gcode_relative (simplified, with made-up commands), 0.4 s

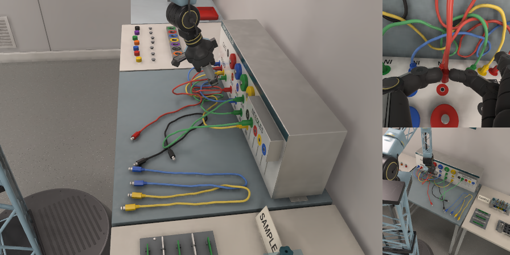R 699 -176 954, 44 -5 -90, 32 94 10, 9, tips 0 -18 158, 30 94 177, 0 14 161, -30 94 177. Camera 34 -1026 1566, 44 65 -62, 84 -54 3

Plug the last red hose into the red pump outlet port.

G91 G1 X24.4 Y-9.0 Z-2.2 A1.0 B1.8 C0.0 S0.0
M100 (thumb) 0.0 0.9 -0.5
M100 (middle) 0.0 -0.8 -1.5
